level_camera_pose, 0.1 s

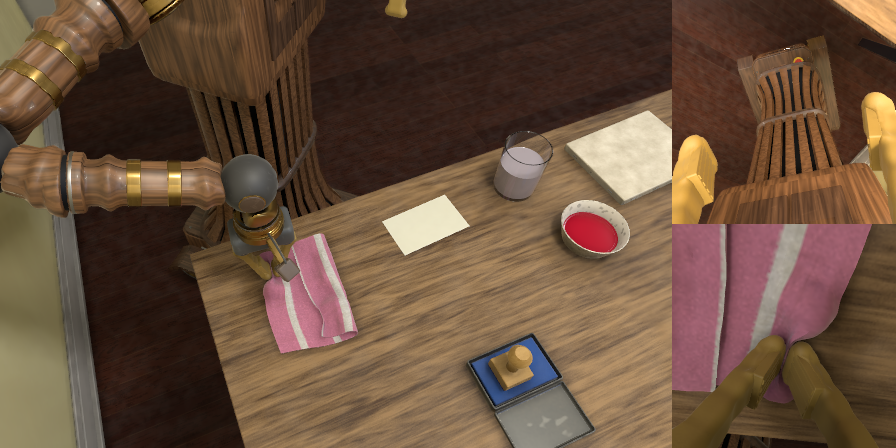R -121 695 402, 0 100 0, -96 0 -28, 2. L 97 415 714, 0 100 0, -38 0 -92, 100. Camera 709, -2 82 57, 100 3 0
R470674351500600500404500472002 L524604428500600500462500408100

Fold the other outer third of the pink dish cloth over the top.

R470674351500600500404500472004
